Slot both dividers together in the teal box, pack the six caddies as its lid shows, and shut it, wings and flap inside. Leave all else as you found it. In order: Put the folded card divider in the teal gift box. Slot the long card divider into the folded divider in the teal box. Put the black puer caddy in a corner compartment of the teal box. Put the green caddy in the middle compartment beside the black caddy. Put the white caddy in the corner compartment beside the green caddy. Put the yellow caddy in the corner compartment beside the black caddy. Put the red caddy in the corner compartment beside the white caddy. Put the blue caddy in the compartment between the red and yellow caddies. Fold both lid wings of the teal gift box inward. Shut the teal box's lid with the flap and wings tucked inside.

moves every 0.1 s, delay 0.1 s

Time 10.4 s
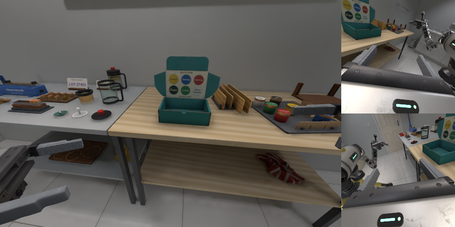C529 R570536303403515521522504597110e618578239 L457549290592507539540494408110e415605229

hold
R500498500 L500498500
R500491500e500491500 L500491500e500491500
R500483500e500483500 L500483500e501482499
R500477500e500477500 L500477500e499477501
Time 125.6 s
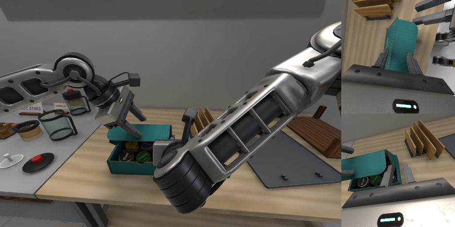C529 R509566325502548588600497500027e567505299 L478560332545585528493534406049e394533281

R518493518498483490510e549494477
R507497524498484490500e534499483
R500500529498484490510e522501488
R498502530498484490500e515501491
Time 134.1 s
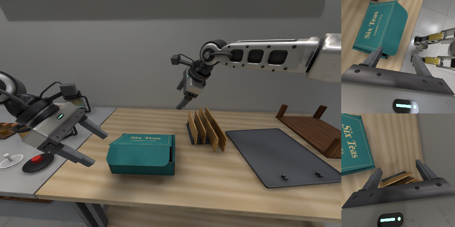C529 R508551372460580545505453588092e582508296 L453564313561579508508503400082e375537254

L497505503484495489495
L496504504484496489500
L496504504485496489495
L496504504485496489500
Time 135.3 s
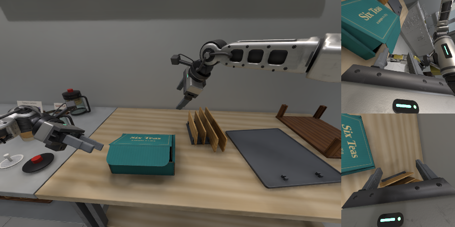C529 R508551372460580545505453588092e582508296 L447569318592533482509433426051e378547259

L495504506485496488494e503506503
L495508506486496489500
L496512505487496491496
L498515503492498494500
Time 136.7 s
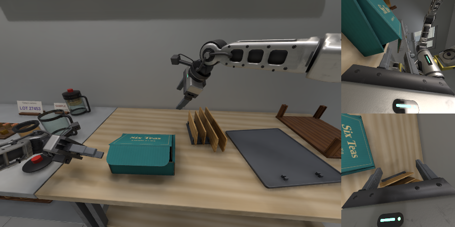C529 R508551372460580545505453588092e582508296 L444578322598507484498414449035e381555261

L514500496495500500500
L515500497497500500500
L516500497
L516501497
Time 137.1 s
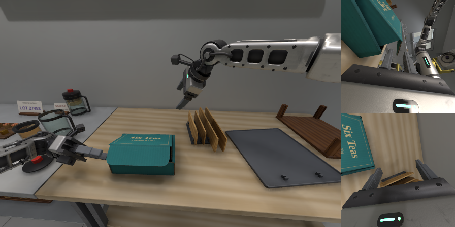C529 R508551372460580545505453588092e582508296 L450578320598506483498411455029e381555261

L515501497
L512501498500500500497
L507500499
hold
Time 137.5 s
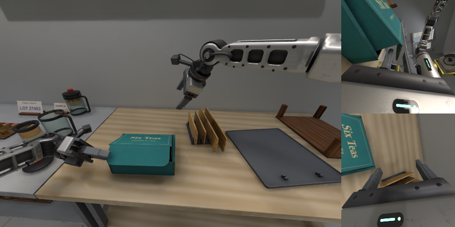C529 R508551372460580545505453588092e582508296 L456578319598507483498411455026e381555262

hold
L500500500500500500495
hold
L500500500500500500495
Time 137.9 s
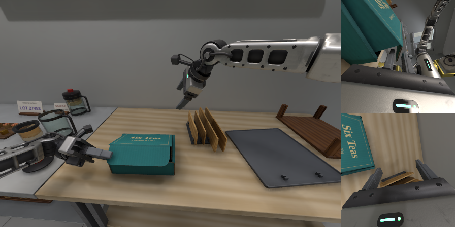C529 R508551372460580545505453588092e582508296 L456578319598507483498411455021e381556262

hold
L500500500500500500495
hold
L500500500500500500497
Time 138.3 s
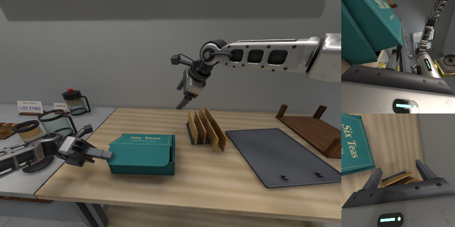C529 R508551372460580545505453588092e582508296 L457578319598507483498411455011e381556262

hold
L500500500500500500497
hold
L500501500
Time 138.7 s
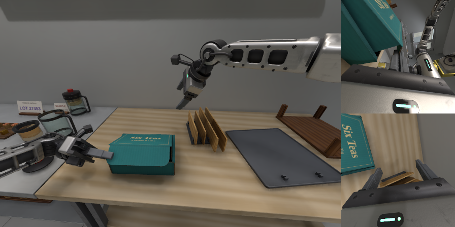C529 R508551372460580545505453588092e582508296 L457578319598507483498411455002e381556262

hold
hold
R495500491499500500494 L500494503498500500504
R490499480498500500485 L500487507497500500500
R484497467497499501500 L501483510
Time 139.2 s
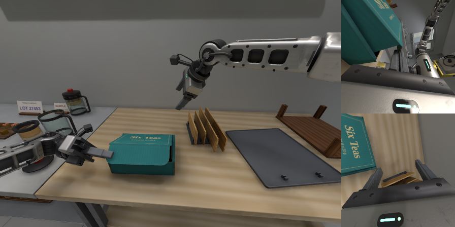C529 R507551370460580544505453588090e582508296 L456577319598507483499410455002e381555262

R480497457496499501491e502483490 L501483511
R477497452496500500500e499481490 L501484513501500500500
R475497450495500500490e496483491 L500484514504500499500
R475497449495499501500e494484492 L501487513507500499500
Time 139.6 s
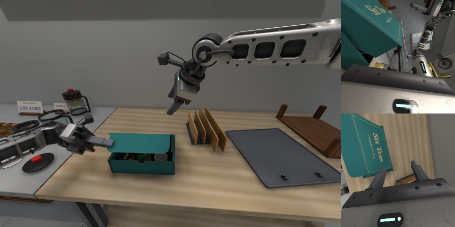C529 R498550351459582540505458591057e583502292 L457569325598507483499410456002e383553265

R474498450495499501493 L501490512509499499500
R471503455496499500500 L500495507507499499500
R467510464496500500500 L500498503
R465519483
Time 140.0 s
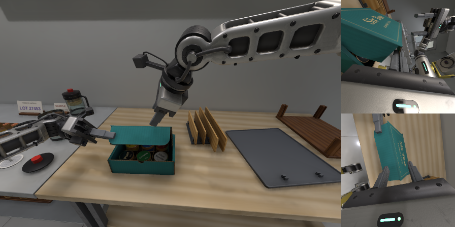C529 R486550330458584534504464593051e578495290 L457566329598508484498415448002e384553268

R467525501
R477524509
R487518508
R495513507
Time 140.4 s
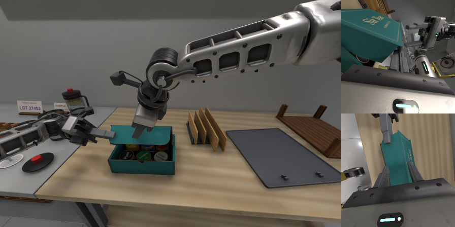C529 R474560330458585533504466594051e566496294 L457566329598508484498415447002e385553268

R499510507
R500507504
hold
hold
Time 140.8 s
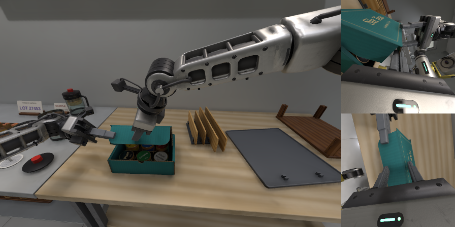C529 R473563332458585533504466594051e564498296 L457566329598508484498415447002e385553268

L500499500500500500510
hold
hold
L500501500
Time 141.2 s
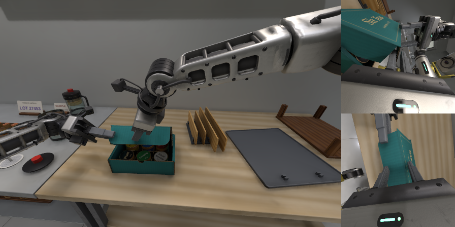C529 R473563332458585533504466594051e564499296 L457565329598508484499415447012e385553268

L495501501
L485500502
L476498504501500500500
L471496505502501501500
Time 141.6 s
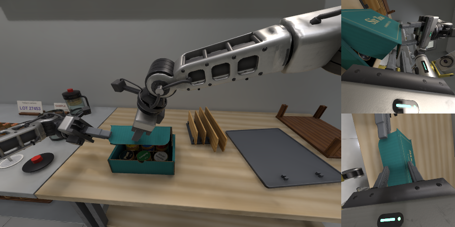C529 R473563332458585533504466594051e564499296 L453565329598508484498415447012e384553268

L472494505505501504507
L478492505510502507500e500487505
L481491505514503509513e500484505
L482490506515503511500
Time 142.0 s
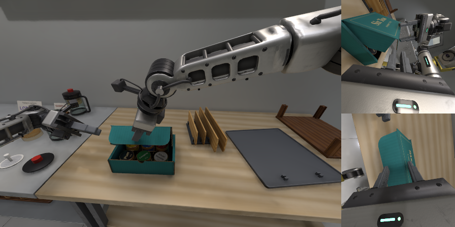C529 R473564332458585533504466594051e564499296 L443563331598515484502420440012e384550268

L483490508515503511520
L485491510515503511500
L490495513515503511510
L496499518515503511500
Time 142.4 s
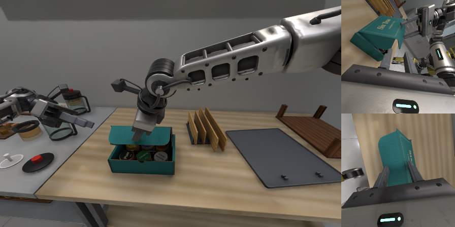C529 R473564332458585533504466594051e564499296 L435559335592536485511439422042e385543271

L501503522515503511511
L505505525515503511500
L506506526516503511510
L506506527516503511500
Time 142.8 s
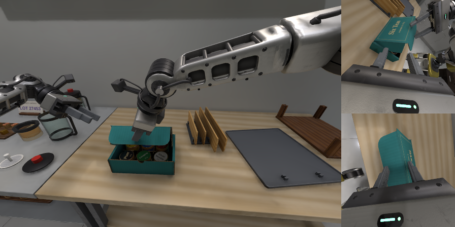C529 R473564332458585533504466594051e564499296 L436560345584553491516460410063e390539277

L505506527515503511511
L506505527515503511500
L506506527516503511511
L506505527516503511500
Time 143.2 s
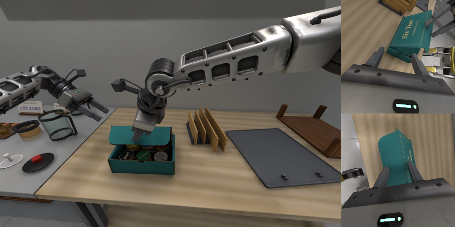C529 R473563332458585533504466594051e564499296 L438562356574567501515485402085e396536284

L505505528515503510511
L505505528515503510500
L508506527515502511509
L514508525516502511500
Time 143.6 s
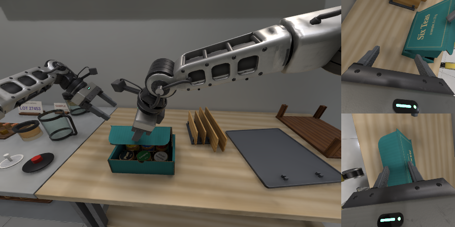C529 R473563332458585533504466594051e564499296 L440564368563576514511509401105e403534289

L523512523515503511505
L533518519514503510500
L542521515513502509500e508503505
Re499498499 L546523509512502508500
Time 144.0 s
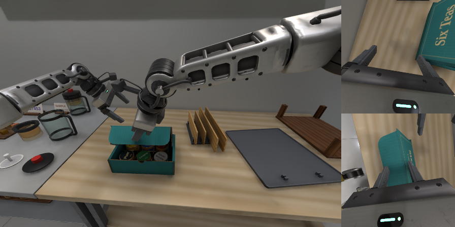C529 R473563332458585533504466594051e564499296 L452571377552580529504532405110e407534291

L546522506510502507500
L543521504508501505500
L534519502506501504500
L523515500504501502500
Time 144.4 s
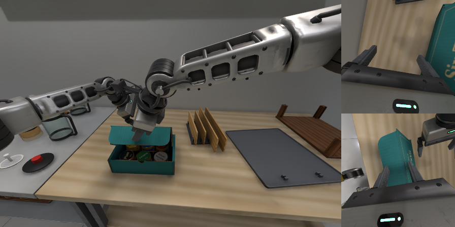C529 R473564332458585533504466594051e564498296 L471580380545580539498545411110e412536294

R500500500 L514514498
L510514496
L506510497
L503504499
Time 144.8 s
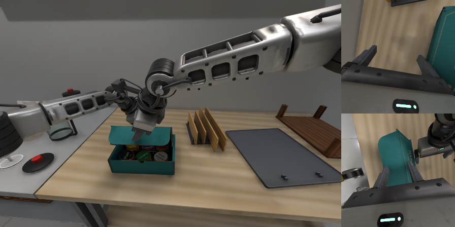C529 R473563332458585533504466594051e564498296 L477585379544580541497547412110e414538295

hold
hold
R500505503
R500510505
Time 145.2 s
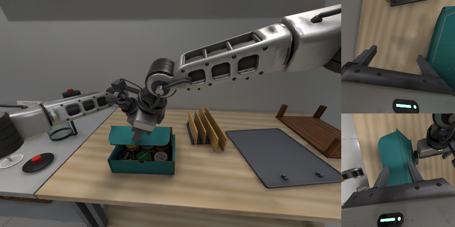C529 R473564332458585533504466594051e564498296 L477586379544580541497547412110e415539295

R500514505
R500514504
R501514503
R501514503
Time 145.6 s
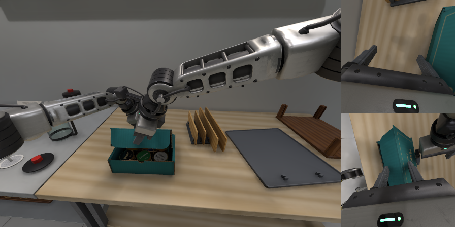C529 R473569333458585532504466594051e563500297 L477586379544580541497547412110e415539295

R501515503
R502515502
R502514501
R502512501
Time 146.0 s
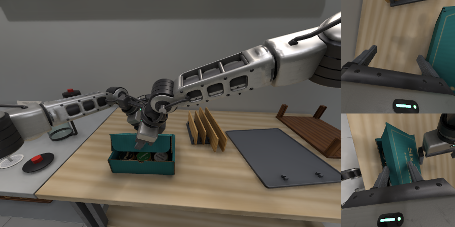C529 R474575334458585532504466594051e563503299 L477586379544580541497547412110e415539295

R501507501
R501504501500500500497
R501503501500500499509
hold
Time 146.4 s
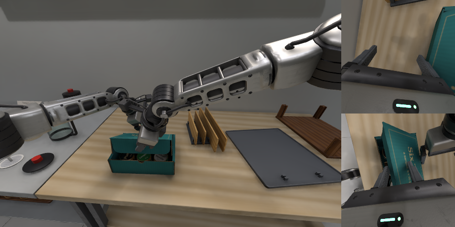C529 R474577334457584533504466594049e562504299 L477586379544580541497547412110e415539295

hold
hold
R501501502
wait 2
R501504499e498497499 L500501500500500501500
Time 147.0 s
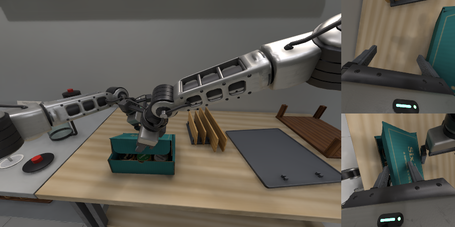C529 R474577334458585532504466594051e562504299 L477586379544580541497547412110e415539295

R501508497500501500500e497497499
R501510495
R500510494
R500509493
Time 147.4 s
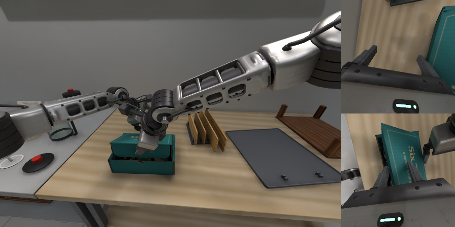C529 R474579333458584533504466594051e561503299 L477586379544580541496547412110e415539295

R500509493499500500505
R499508493 L500500500
R498507493500500500511
R498507493
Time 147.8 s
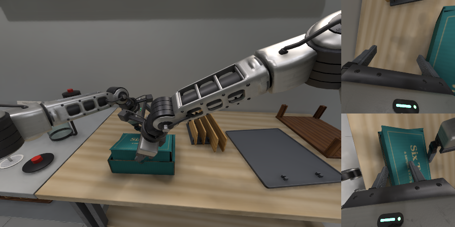C529 R474583329458585533505466594067e560503299 L477587378544580541496547412110e415538295

R498507494500500500507
R499509495
R499509496499500500503
R500509497
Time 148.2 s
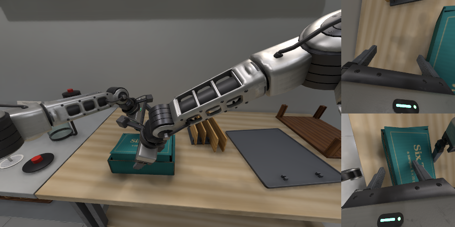C529 R473586327458584533505465594078e559504299 L477587378544580541496547412110e415538295

R500509497
R500510498
R500509499
R500506500
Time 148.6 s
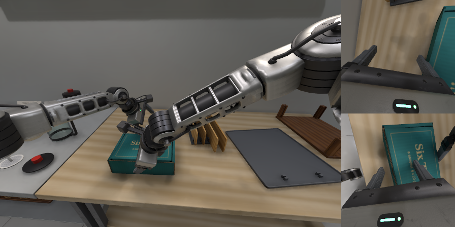C529 R473590327458584533505465594078e558505300 L477587379544580541496547412110e415538295

hold
hold
R500495499 L500492502
R500486498499500500503e502488494 L499482503
